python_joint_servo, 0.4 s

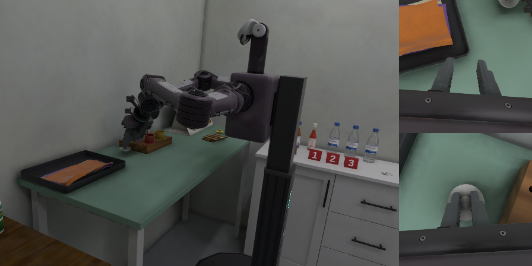R joints 95 -7 -111 66 -50 -12 -41, 609 153 48, 49 24 -84, 43 -90 0, 14. L joints 118 93 -110 130 -65 -6 -74, 459 315 141, 51 -18 -84, -34 -94 0, 33. Torso joints 713. Base. Camera -263 1259 489, 39 -89 -25, -90 -42 8
right.servo_j([1.662, -0.122, -1.940, 1.147, -0.874, -0.206, -0.723])
right.gripper.move(0.014)
left.servo_j([2.051, 1.623, -1.923, 2.261, -1.131, -0.109, -1.296])
left.gripper.move(0.033)
torso.move(0.713)
base.move(0.000, 0.000, 0.000)

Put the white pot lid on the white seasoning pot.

right.servo_j([1.741, -0.050, -1.871, 1.293, -0.959, -0.209, -0.660])
right.gripper.move(0.000)
left.servo_j([2.051, 1.623, -1.923, 2.262, -1.132, -0.110, -1.295])
